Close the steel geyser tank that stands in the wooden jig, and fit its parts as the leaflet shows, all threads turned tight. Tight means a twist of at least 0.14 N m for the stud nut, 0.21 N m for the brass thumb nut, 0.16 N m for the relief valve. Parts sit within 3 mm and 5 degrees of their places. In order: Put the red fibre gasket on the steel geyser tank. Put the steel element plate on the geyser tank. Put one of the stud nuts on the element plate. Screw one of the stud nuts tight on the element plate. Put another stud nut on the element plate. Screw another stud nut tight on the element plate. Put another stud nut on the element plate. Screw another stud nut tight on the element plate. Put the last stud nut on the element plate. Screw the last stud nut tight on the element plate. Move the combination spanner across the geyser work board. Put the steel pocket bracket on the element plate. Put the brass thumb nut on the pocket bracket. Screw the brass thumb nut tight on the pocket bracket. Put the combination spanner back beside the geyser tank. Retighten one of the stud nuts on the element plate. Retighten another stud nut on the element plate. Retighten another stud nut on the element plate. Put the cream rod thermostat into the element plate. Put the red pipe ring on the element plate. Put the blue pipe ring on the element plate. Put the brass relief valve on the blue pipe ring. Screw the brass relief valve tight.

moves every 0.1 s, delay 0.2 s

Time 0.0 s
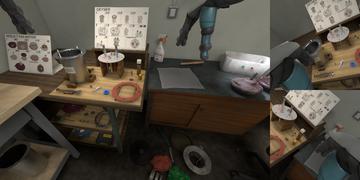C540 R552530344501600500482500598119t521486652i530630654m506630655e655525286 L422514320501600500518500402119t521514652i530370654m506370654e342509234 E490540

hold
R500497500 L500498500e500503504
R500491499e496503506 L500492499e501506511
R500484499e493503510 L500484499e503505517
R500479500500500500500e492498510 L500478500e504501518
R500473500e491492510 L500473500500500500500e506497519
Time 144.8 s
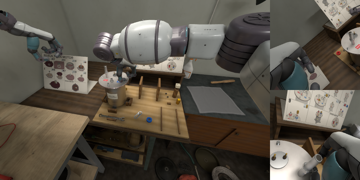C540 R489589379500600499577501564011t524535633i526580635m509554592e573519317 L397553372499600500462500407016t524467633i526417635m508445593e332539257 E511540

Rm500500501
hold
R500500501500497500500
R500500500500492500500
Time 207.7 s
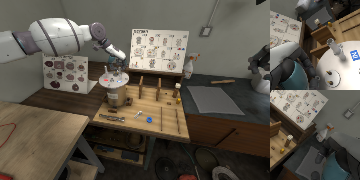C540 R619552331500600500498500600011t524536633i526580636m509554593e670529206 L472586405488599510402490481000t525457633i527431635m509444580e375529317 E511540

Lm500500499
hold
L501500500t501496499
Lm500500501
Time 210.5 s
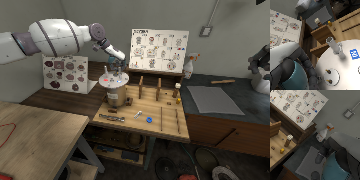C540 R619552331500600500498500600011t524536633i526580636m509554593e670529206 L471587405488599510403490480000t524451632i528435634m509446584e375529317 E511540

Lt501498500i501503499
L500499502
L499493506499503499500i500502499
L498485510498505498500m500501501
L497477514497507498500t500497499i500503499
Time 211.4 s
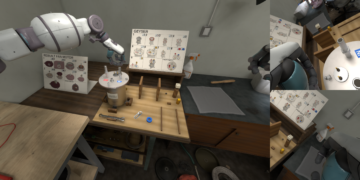C540 R619552331500600500498500600011t524536633i526580636m509554593e670529206 L470577411493600506400494492000t524451632i528435635m509446583e382528322 E511540

L498482513496509497500t500497499i500504498m500500497
L498487511497508498500t500499500i500501500m500500498
L498490510498506498500t500500499m500500501
L498492511t500500499m500501504
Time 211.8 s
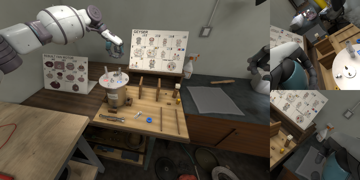C540 R619553331500600500498500600011t524536633i526580636m509554593e670530206 L469569418499600501400499507000t524451632i528435635m509445580e392528328 E511540

L498495510i500501499m500501504
L498498506t500499500m500500503
Lm500500502
hold
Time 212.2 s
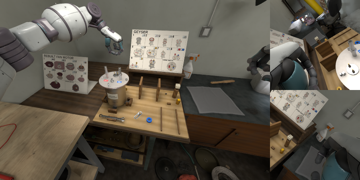C540 R619553331500600500498500600011t524536633i526580636m509554593e670529206 L468566422501600500401501511000t524452632i528435635m509446583e397527330 E511540

L500500500
L499500498
L494499488t500498500
L488498476e470500486
L481496465i500502499e458499477
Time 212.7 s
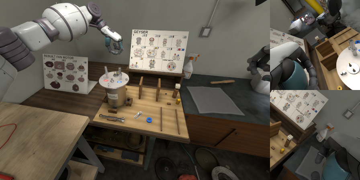C540 R619553331500600500498500600011t524536633i526580636m509554593e670529206 L467566421500600500401500511000t524452633i528435635m509446585e394528328 E511540

L477496457e453500472
L475493453e451500467
L474497450e454503467
L475496451e457503465
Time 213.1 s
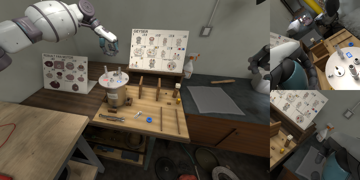C540 R619552331499600500498500600011t524536633i526580636m509554593e670529206 L460563406500600501401500511000t524452633i528435635m509446585e376526317 E511540

L475496452e461503465
L475497453e464505465
L476499454e468506466
L479501460e473506469
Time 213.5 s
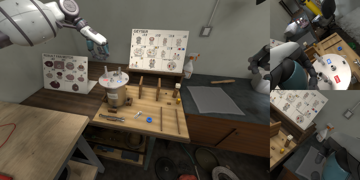C540 R619553331499600500498500600011t524536633i526580636m509554593e670529206 L449562385500600501401500511000t524452633i528435635m509446585e358528301 E511540

L483503467i500501499e479505474
L488508476e485504480
L492511484
L496508492
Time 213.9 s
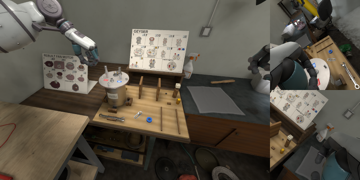C540 R619552331499600500498500600011t524536633i526580636m509554593e670529206 L442562371500600501401500511000t524452633i528435635m509446585e350530292 E511540

hold
Li500502499
hold
L503500500500499501500
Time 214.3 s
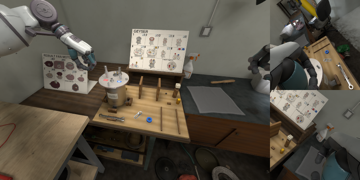C540 R619552331500600500498500600011t524536633i526580636m509554593e670529206 L440565366500600500401500511000t524451633i528434635m509446585e347531287 E511540

L513499502500495501500
L525498504500491500500
L537498506500486500500
L545497507500483500500
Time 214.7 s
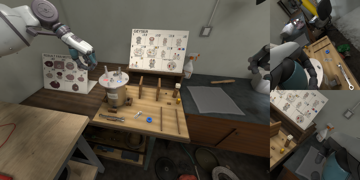C540 R619552331500600500498500600011t524536633i526580636m509554593e670529206 L443564367499600500400499506000t524451633i528435635m509446585e349530290 E511540

L549496507500481500500e514488516
L550496507501480499500
L550496507501480499500
L550496507501480499500
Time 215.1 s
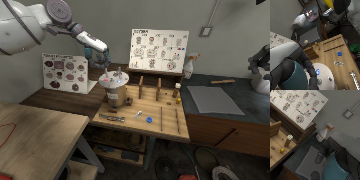C540 R619552331500600500498500600011t524536633i526580636m509554593e670529206 L462563370499600499402499481000t524451633i528435635m509446585e355526297 E511540

L550496508501480499500e524484522
L550496508501481499500e528480523
L549497507501481500500
L546497507501480500500
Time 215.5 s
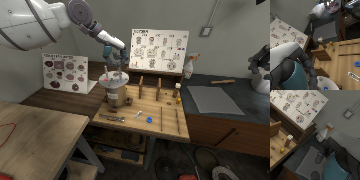C540 R619552331500600500498500600011t524536633i526580636m509554593e670529206 L483562373499600498411499454000t524451633i528435635m509446585e365520307 E511540

L540498506501480500500
L534500505501482499500e528485517
L529502505501486499500e526485514
L525503504501490500500e523491513
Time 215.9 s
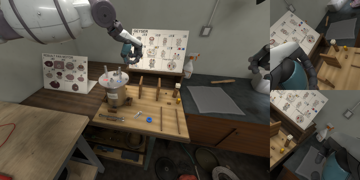C540 R619552331500600500498500600011t524536633i526580636m509554593e670529206 L501561376499600498427498431000t524451633i528435635m509446585e378513316 E511540

L521508503501494500500e519496511
L517510503e515500509
L509508502
hold
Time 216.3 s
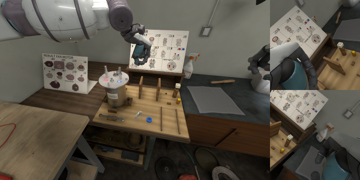C540 R619552331500600500498500600011t524536633i526580636m509554593e670529206 L511563377500600498436499423000t524451633i528435635m509446585e385511320 E511540

L500499500
hold
hold
L501500501500499500500
